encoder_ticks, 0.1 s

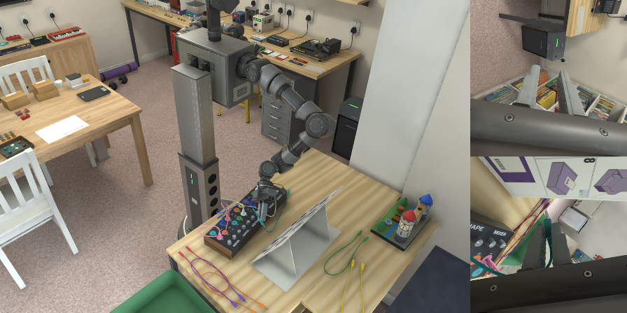R joints -8 76 -110 110 -40 -54 -30, -278 -593 978, -69 -47 -55, -2 -75 66, 10. L joints 83 41 -89 112 -60 -51 45, 639 226 1158, 76 -5 -64, 63 -19 76, 25. Torso joints 926. Base. Camera -1080 -1244 2115, 56 55 -62, 70 -72 -2
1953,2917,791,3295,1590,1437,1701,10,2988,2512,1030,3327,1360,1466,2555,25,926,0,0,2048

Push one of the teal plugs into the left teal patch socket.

1945,2878,761,3330,1605,1335,1563,0,2988,2513,1030,3327,1361,1466,2554,25,926,0,0,2048
